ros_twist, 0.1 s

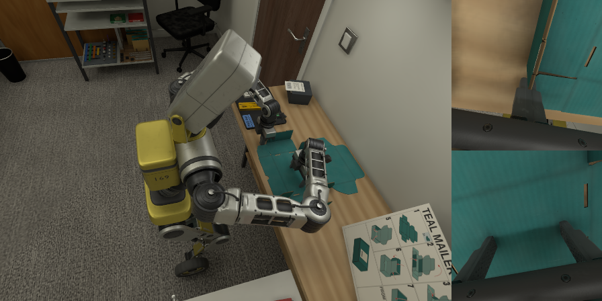R 481 -73 15, 0 0 -100, -1 -100 0, 90. L 394 130 18, 0 -7 -100, -1 -100 7, 0. Base. Camera -23 -491 919, 21 55 -81, 96 -27 7

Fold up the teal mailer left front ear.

right_twist: {linear: {x: 0.000, y: 0.000, z: 0.000}, angular: {x: 0.00, y: 0.00, z: 0.00}}
right_gripper: {position: 0.090}
left_twist: {linear: {x: -0.002, y: -0.018, z: 0.066}, angular: {x: -0.49, y: 0.00, z: 0.03}}
left_gripper: {position: 0.000}
cmd_vel: {linear: {x: 0.000, y: 0.000}, angular: {z: 0.00}}
